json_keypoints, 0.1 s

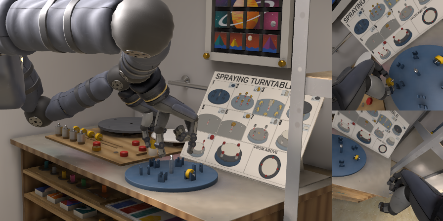R 451 -160 151, 0 0 -100, 99 14 0, 36, tips 15 12 124, 15 81 125, 6 44 74, -10 40 66, -21 39 60. L 500 179 84, 0 0 -100, -92 -38 0, 12, tips 15 -28 124, 15 -64 126, 7 -45 63, -10 -43 56, -22 -42 51. Base. Camera 61 -1266 461, 31 93 -18, 95 -31 1
{"right": {"points": [450.6, -160.8, 271.3, 423.2, -164.2, 151.3, 478.4, -156.5, 151.4], "thumb": [14.7, 11.8, 124.2], "index": [15.1, 81.4, 125.0], "middle": [6.2, 43.7, 74.2], "ring": [-9.9, 40.0, 65.9], "little": [-21.4, 39.4, 59.6]}, "left": {"points": [500.0, 178.5, 204.1, 485.5, 172.7, 84.1, 514.6, 184.9, 84.2], "thumb": [14.9, -28.1, 124.4], "index": [15.0, -63.9, 125.7], "middle": [6.8, -45.4, 62.6], "ring": [-10.0, -43.0, 55.6], "little": [-21.9, -41.6, 50.7]}, "base": [0.0, 0.0, 0.000]}

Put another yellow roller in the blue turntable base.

{"right": {"points": [450.4, -160.4, 271.3, 422.8, -163.9, 151.2, 478.3, -156.1, 151.3], "thumb": [14.7, 11.5, 124.2], "index": [15.0, 81.6, 125.0], "middle": [6.2, 43.7, 73.5], "ring": [-9.9, 40.1, 66.0], "little": [-21.1, 39.4, 59.7]}, "left": {"points": [500.4, 170.3, 186.0, 491.3, 166.3, 66.0, 509.8, 174.0, 66.0], "thumb": [15.8, -40.2, 121.5], "index": [16.6, -52.0, 122.5], "middle": [6.8, -45.5, 62.5], "ring": [-10.2, -43.3, 55.5], "little": [-21.5, -41.6, 50.7]}, "base": [-0.2, 0.0, 0.000]}
